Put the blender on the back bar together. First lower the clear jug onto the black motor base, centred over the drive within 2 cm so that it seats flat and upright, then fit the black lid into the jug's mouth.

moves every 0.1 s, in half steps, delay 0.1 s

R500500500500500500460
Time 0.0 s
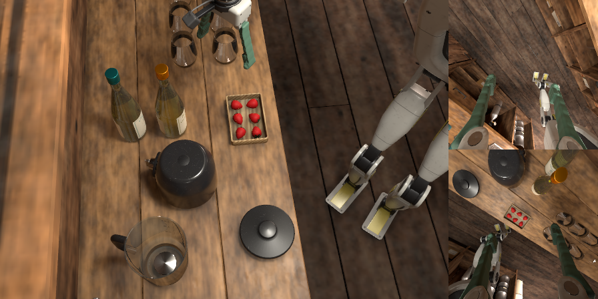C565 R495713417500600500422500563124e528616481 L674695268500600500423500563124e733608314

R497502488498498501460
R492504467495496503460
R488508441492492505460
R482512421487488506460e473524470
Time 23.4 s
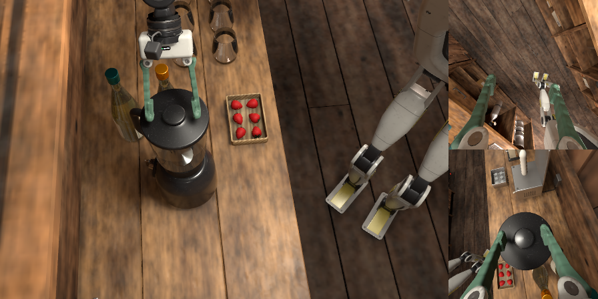C565 R467700367504581442400500494080e513636473 L674695268500600500423500563124e733608314

R498450566
R495468591
R494486604
R495496601
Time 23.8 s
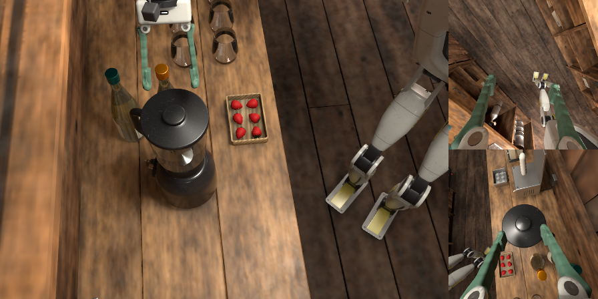C565 R466693384503581442400500494080e516635486 L674695268500600500422500563124e733608314

R495498591
R497498576
R498498563
R498498552
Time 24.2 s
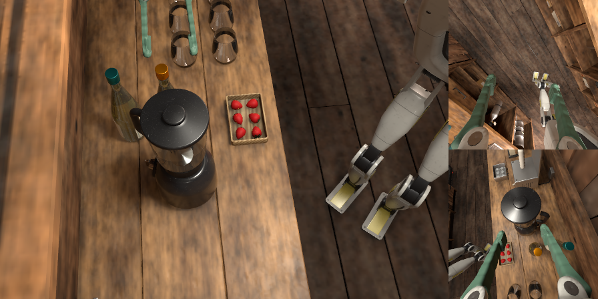C565 R465692401503581442400500494080e519638498 L674695268500600500423500563124e733608314

R498500540
R498500526
hold
hold
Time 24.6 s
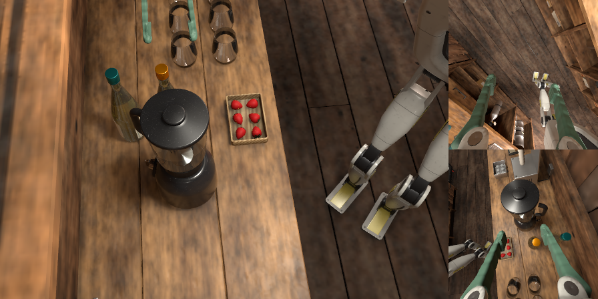C565 R465692408504581442400500494080e520638502 L674695268500600500423500563124e733608314

hold
hold
hold
hold
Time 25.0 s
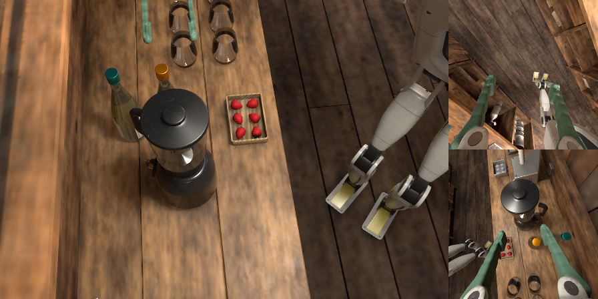C565 R465692407504582442400500494080e520638501 L674695268500600500423500563124e733608314

hold
R500500500
hold
hold
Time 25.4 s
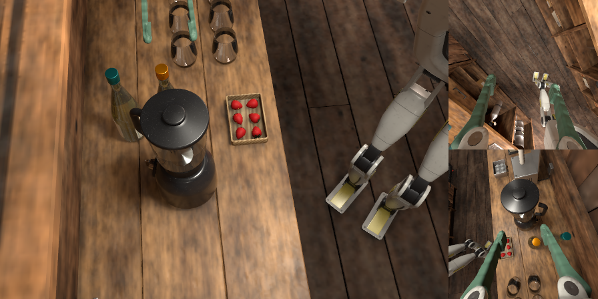C565 R465692407504582442400500494080e520638501 L674695268500600500423500563124e733608314

hold
hold
hold
hold
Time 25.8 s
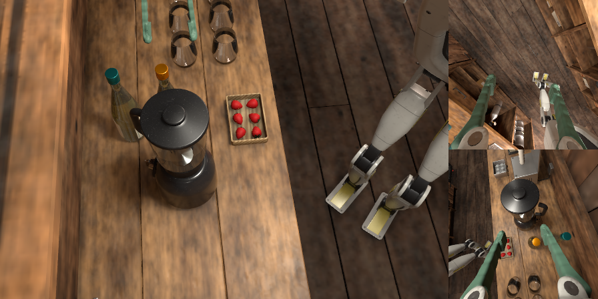C565 R465692407504582442400500494080e520638501 L674695268500600500423500563124e733608314

done
